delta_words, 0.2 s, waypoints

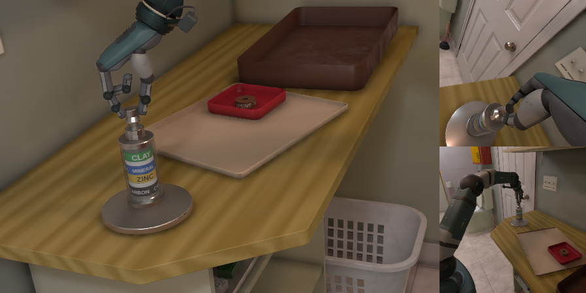R -180 376 986, 0 100 0, -99 0 -12, 7, tips 14 30 125, 16 61 126, 6 44 70. Base. Camera 565, -4 42 91, 100 10 0

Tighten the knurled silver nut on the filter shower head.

R left 1 near 1 close 7t501510498i501491498m500500500 B500500500
